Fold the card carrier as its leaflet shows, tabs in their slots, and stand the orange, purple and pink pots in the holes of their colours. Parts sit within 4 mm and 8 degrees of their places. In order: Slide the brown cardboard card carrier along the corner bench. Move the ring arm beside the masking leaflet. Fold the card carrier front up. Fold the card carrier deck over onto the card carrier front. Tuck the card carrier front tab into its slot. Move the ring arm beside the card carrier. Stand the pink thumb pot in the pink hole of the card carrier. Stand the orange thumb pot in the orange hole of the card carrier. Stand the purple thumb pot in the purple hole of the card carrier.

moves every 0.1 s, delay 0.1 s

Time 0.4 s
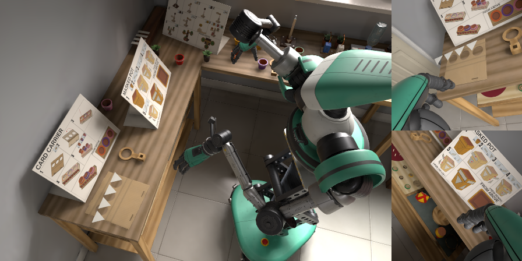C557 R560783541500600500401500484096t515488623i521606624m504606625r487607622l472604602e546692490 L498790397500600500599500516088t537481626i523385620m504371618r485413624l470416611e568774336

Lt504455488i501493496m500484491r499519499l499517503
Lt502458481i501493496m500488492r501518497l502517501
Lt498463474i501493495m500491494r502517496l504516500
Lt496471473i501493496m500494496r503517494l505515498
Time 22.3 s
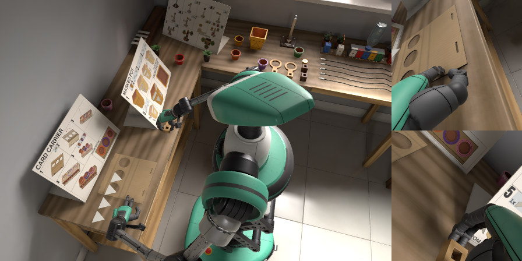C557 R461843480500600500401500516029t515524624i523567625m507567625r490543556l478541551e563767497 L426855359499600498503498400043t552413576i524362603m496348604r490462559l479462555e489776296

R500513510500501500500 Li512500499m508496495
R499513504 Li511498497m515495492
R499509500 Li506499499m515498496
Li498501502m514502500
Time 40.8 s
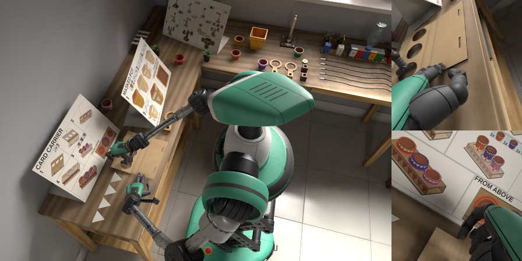C557 R402850431478596484404481521021t518522607i517571609m506545563r490544556l478542551e506773465 L435858388498600504508504400046t552413576i527358599m505345600r490462559l479462555e490782307

R501497499501499504500 Li498508507m494515514
R501496499501499505500 Li497508507
R502494499502499506500 Li497506505m493512512
R503492499503499508500 Li497509508m493511511
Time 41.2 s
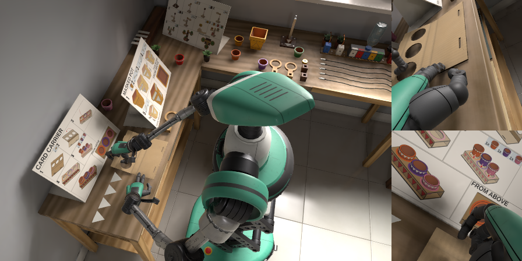C557 R402848431470594487406473521021t518522608i517571609m506545563r490544556l478542551e509776467 L435858388498600504508504400047t552413576i526358598m504345599r490462559l479462555e490782307

R504492498503499509500 Li497511510m493510510
R504492498502499510500 Li498510510m494509510
R505491497503499511500e515509504 Li499508509
R507489496504498512500e517510503 Li499507507m495508509
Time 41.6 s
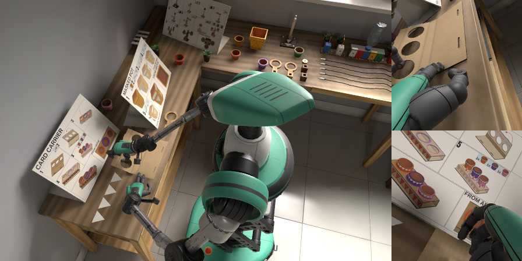C557 R403844431458590490410460520021t517522608i518571609m506545563r490544556l478542551e515780468 L435858388498600503507503400048t552413576i526356597m504343598r490462559l479462555e490782307

R508488496504498514500e520512501 Li500508509m496509511
R509488496504499515500e521512499 Li500511511m496511512
R510488496504499515500 Li500512512m497514515
R511488495504499516500 Li500514513
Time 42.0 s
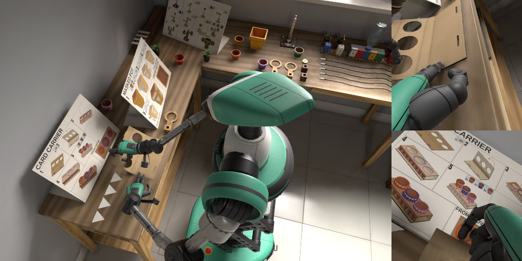C557 R406838430440580495421442517021t517522608i518571609m506545563r490544556l478542551e523784467 L435858387498600503508504400048t552413576i527357597m505343598r490462559l479462555e490782307

R511490496504499515500 Li500514513m496515515
R510492496503499512500 Li499514513m496515515
R509493496502499508500 Li498514513m495515515
R510492496502499504500 Li497514512
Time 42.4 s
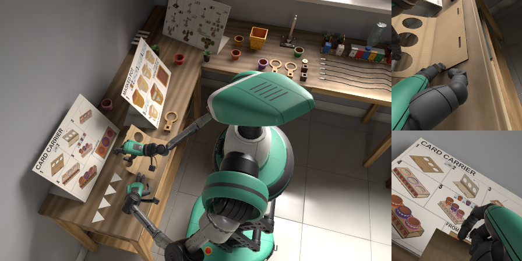C557 R409834429427568498433428514021t516522608i518571608m506545563r490544556l478542551e527787467 L435858388498600504508504400046t552413576i527358599m505345600r490462559l479462555e490782307

R508495497 Lm494515514
Li496513511m493515514
Li496514512m493515514
Li497513511m494515514
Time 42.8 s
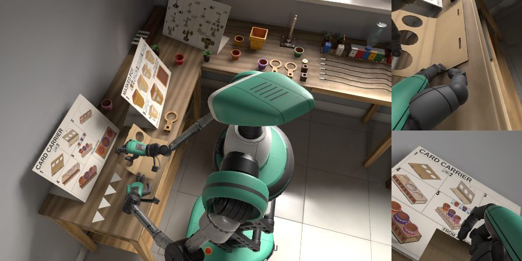C557 R411832429426567499434426514021t516521608i518571608m506545563r490544556l478542551e529787468 L435857388498600504508504400045t552413576i525360600m503346601r490462559l479462555e490782307

Rt498514492i502483494 Li498512511m495515514
Rt499514495i502483496m500500501 Lm496515514
Rt499507505i500495509m499495513r500499500 Li499511510m497515514
Rt499493514i500518516m498511545r499499502l501499501 Li500512510
Rt498469518i501541515m499542558r500497504l501497503 Lm498514513
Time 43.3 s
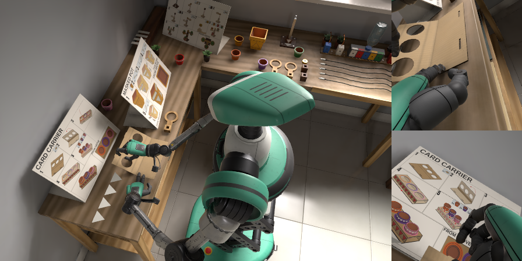C557 R411832428426567499433427513008t515529610i518564614m506541572r490543556l478542551e529787468 L435857388498600504508504400046t552413576i526359600m504346601r490462559l479462555e490782307

Rt500463509i504535505m500559543r500498507l501498506 Li501512510
Rt501474501i506517499m502546516r500499504l500499504 Lm499514513
R498500501m501522501r500500502 Li500512511m498513513
Rt501495499i502501500m501512500r500500502l500500502 Li499510510m497512512
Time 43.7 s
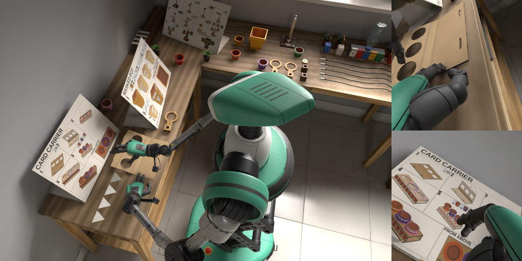C557 R411832428426567499433427513096t515490624i523605624m506599625r490541562l478540556e529787468 L435857388498600504508504400046t552413576i527359600m506346601r490462559l479462555e490782307

Rm500507500 Li498509509m496511511
Rt500501500i500499500m500499500r500500503l501499503 Li497511510m495511512
R497503501499500498500t500507501i500493501m500490500 Li496512511m494511512
R496504502498500494500t499512501i500488501m500488500 Li496511510m493512512
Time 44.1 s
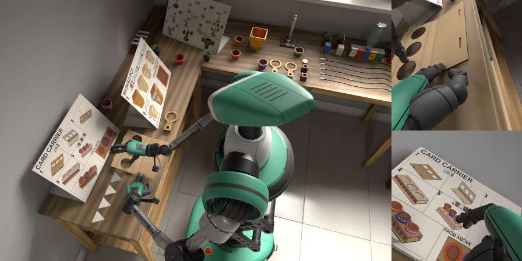C557 R411832428426567499433427513096t515489623i523604625m506603625r490541565l479539559e529787468 L435858388498600504508504400047t552413576i527358599m505345600r490462559l479462555e490782307

R494504503497501490500t500515501i501487501m500488500 Li496512511m494514514
R493505504496501486500t500513500i501489500m500488500 Lm494513513
R492504503495501483500t500512500i500489500m500488500 Li498513511m495514513
R492502504495502482500t500507500i500490500m500489500 Li499513511m497513513
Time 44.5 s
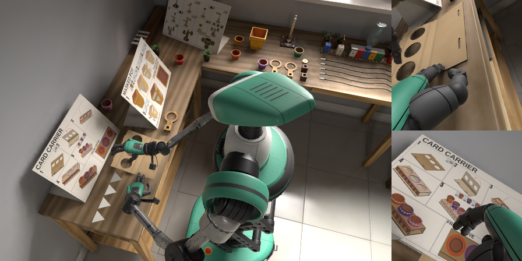C557 R410834429438578496423439517066t515506624i524588626m506587626r490541566l479539560e527785470 L435858388498600504508504400047t552413576i525358599m503345600r490462559l479462555e490782307

R492501504495502482500t500505500i500496500m500495500 Li500513512m498514514
R492500504494501482500t500504500i500496500m500497500 Li501513511m499515514
R492500504494501482500i500497500e476480510 Li501512511
R492499505495502481500t500503500m500497500 Li501513512m499515515
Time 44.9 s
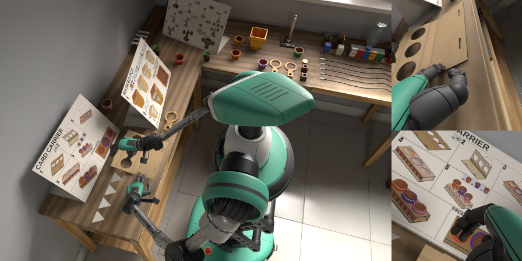C557 R408834430459591490410462522051t515513624i524580626m506579626r490541566l479539560e519779473 L435857388498600504508504400046t552413576i527359600m505346601r490462559l479462555e490782307

R492499505495502482500t500499500m500499500 Li500512511m498514514
R492500503495501483500t500501500 Li499512511m497514513
R493500503496501486500m500501500 Li497513511m495514514
R495500502497501490500 Li496512510m494515514
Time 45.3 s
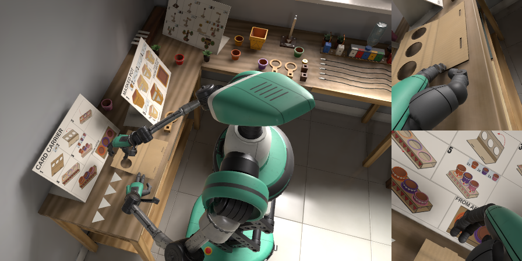C557 R406834431482597484404486526048t515514624i524578626m506577626r490541566l479539560e510772473 L435857388498600504508504400046t552413576i528359600m506346601r490462559l479462555e490782307

R497500501 Li495511510m493515514
R498500501499500498500 Li495512510m493515513
R498501501 Li496513511m494515514
Lm495515514
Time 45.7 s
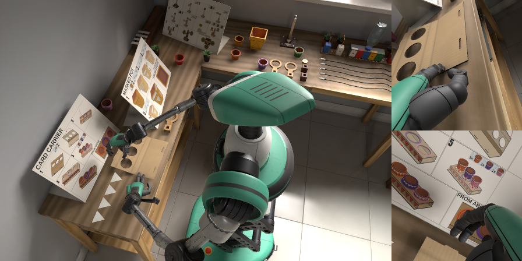C557 R406833431488598482404493526048t515515624i524578626m506578626r490541566l479539560e509771473 L435857388498600504508504400046t552413576i525359600m503346601r490462559l479462555e490782307

Li499512511m497513513
Li500511510m498512512
Li501511510m499512512
R498502500 Li502511511m500513513
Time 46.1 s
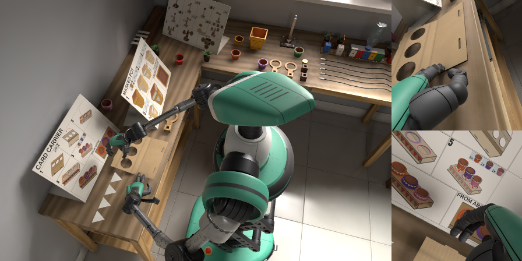C557 R406833431488598482404493526048t515515624i524578626m506578626r490541566l479539560e509771473 L435858388498600504508504400046t552413576i526359599m504345600r490462559l479462555e490782307

Li501512511
hold
Li499507507m497513513
Li498507507m496513513
R497504501 Li497507507m495514514
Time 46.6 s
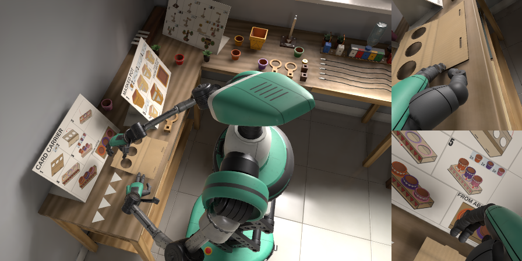C557 R406833431488598482404493526048t515515624i524578626m506578626r490541566l479539560e509771473 L435858388498600504508504400047t552413576i527358599m506345600r490462559l479462555e490782307

R495513502500501500500 Li496506506m493514514
R492521502 Li496506505m493515514
R492527502 Li496506506
R494527502500501500500 Li497509508
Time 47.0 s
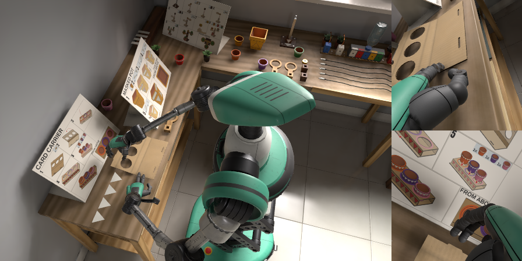C557 R403842432488598482404493527048t515515624i524578626m506578626r490541566l479539560e507773468 L435858388498600503508503400048t552413576i525357597m503344599r490462559l479462555e490782307

R498523501 Li499512511m496515514
R501516500 Li500513512m497514514
R505506499 Li501510510m498513513
R506497498 Li502509509m499510511
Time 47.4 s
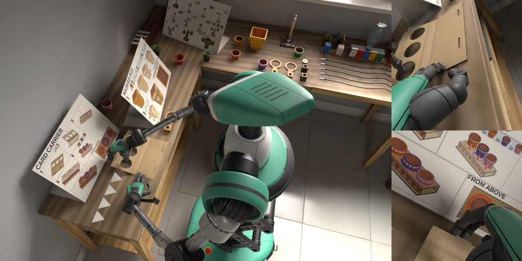C557 R405847431488598482404493528048t515515624i524578626m506578626r490541566l479539560e508775466 L435858388498600503508504400047t552413576i526358598m504345599r490462559l479462555e490782307

R505490498e504497511 Li502508508m499509510
R505487499 Li501508509m498508510
R505486499
R506486498i499497499 Li498511511m496511512
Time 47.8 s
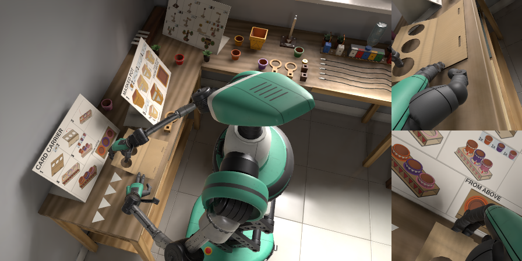C557 R407842431487598483404493528049t515515624i524580626m506578626r490541566l479539560e510774470 L435858387498600503508503400049t552413576i528356597m506343597r490462559l479462555e490782307

R509483498 Li497510511m494514515
R511481497 Li496509509m493514514
R514479496i500496500 Li496509509m492515515
R516480495 Li496507507
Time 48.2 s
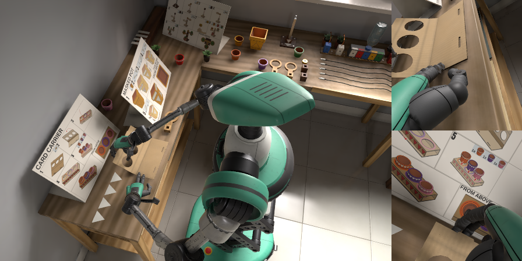C557 R412833429487598483404492528049t515515624i524580625m506578626r490541566l479539560e513773475 L435858388498600503508504400048t552413576i526357598m504344599r490462559l479462555e490782307

R515483496 Li497508508m494515515
R512487497 Li498509509m495515515
R506494498i499495500 Li500510510m496515515
Li501511510m498515515
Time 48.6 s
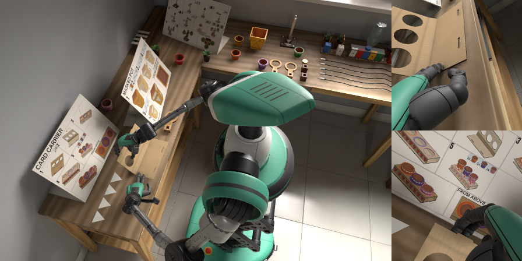C557 R418827428487598483404493528048t515515624i524579625m506578626r490541566l479539560e516773479 L435858388498600503507504400048t552413576i525357598m503344599r490462559l479462555e490782307

Li502511511m499515515
Ri500496499 Li502513512m499515515
Rt500504500i500498500m500496500 Li501514513m499515515
Rt500505500i500499500m500495500 Lm498515515
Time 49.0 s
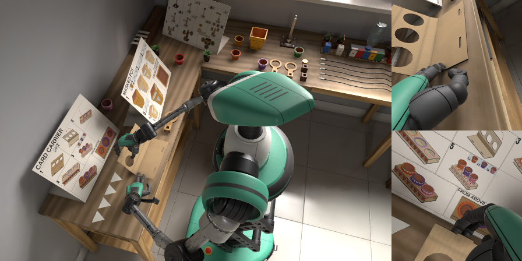C557 R417827428488598483404493528046t515516624i524578625m506577626r490541566l479539560e516773479 L435858388498600504508504400047t552413576i528358599m506345600r490462559l479462555e490782307

R499500500t500505500i500499500m500495500 Li499514512m496515515
Rt500504500i500499500m500500499 Li497513511m495515514
Rt500504500m500500499 Li496513511m494515514
Rt500504500 Li495514512m493515514
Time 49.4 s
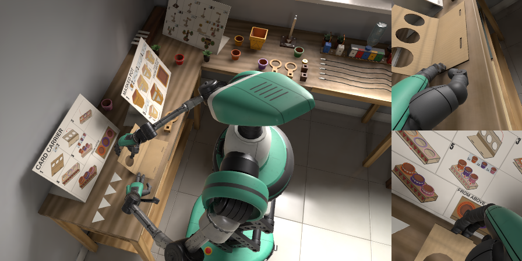C557 R417827428488598483404493528041t515522625i524579626m506576625r490541566l479539560e516773479 L435857388498600504508504400046t552413576i527359600m505346601r490462559l479462555e490782307

Rt500504500 Li495512511m493515514
Rt499504500i500499500 Li495511510m493514513
Rt499504500 Li497511510m495514513
Rt500504500m500499500 Li498512511m496513513
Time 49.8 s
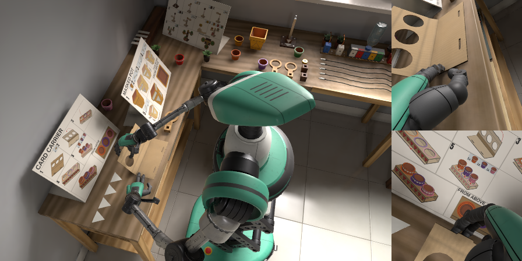C557 R418827428488598483404493528036t515527625i524579626m506576625r490541566l479539560e516773479 L435858388498600504507504400046t552413576i524359600m502346601r490462559l479462555e490782307

Rt500504500i500499500 Li500512511m498513513
Rt500504500 Li501513512m500513513
Rt500503500 Li502513512m501514514
Rt500503500 Li502513511m501515514
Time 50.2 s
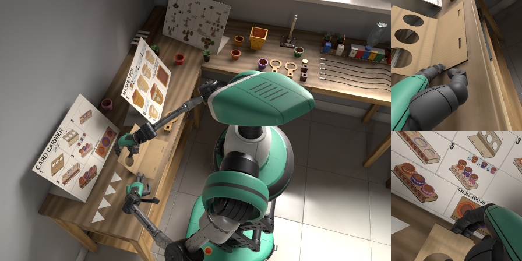C557 R417827428488598483404493528031t515531625i524579626m506577626r490541566l479539560e516773479 L435858388498600504508504400046t552413576i527358600m505345600r490462559l479462555e490782307

Rt500504500 Li501511510m499515515
Li499510509
Rt500504500 Li497511509m496515514
Rt500503500 Li495511510m494515514
